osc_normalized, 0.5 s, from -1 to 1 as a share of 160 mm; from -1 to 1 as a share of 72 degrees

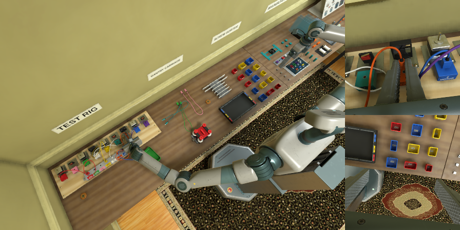R 438 -459 403, 0 0 -100, 0 -100 0, 128. L 763 720 71, 83 0 -56, 0 -100 0, 11. Base. Camera 243 668 1353, 32 -24 -92, -59 -81 0

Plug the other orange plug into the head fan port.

[0.000, 0.000, 0.000, 0.000, 0.000, 0.000, -1.00, -0.010, -0.011, -0.090, 0.006, -0.003, 0.000, 1.00, 0.000, 0.000, 0.000]
